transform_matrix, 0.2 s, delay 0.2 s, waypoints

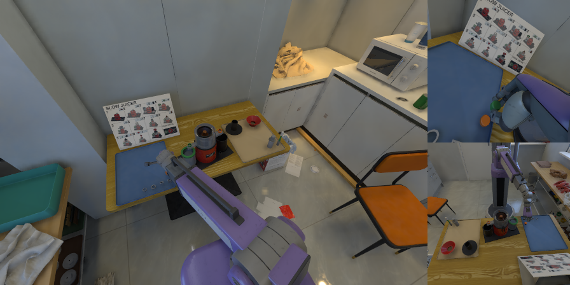R 664 216 828, 3 15 -99, 99 -14 1, 13, tips 14 32 121, 24 61 123, 6 60 121, -8 28 65, -17 31 57. Base. Head -20 49. Camera 29 145 1672, 62 -23 -75, -35 -94 0
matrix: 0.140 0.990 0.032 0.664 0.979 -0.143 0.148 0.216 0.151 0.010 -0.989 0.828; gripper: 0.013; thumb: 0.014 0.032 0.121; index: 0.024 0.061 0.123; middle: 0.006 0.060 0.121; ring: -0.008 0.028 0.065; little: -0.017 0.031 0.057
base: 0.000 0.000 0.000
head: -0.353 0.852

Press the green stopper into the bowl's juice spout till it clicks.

matrix: 0.542 0.835 0.093 0.673 0.826 -0.550 0.123 0.181 0.154 0.010 -0.988 0.878; gripper: 0.000; thumb: 0.018 0.051 0.113; index: 0.021 0.048 0.119; middle: 0.005 0.055 0.119; ring: -0.008 0.029 0.062; little: -0.016 0.030 0.059
head: -0.349 0.853
